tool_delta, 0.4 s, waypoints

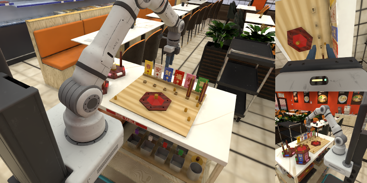R 214 438 916, 0 100 1, 61 -1 79, 34. Base. Camera 1528, 3 58 81, 100 -6 0

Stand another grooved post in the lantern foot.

R338499501501499489500 B500500500
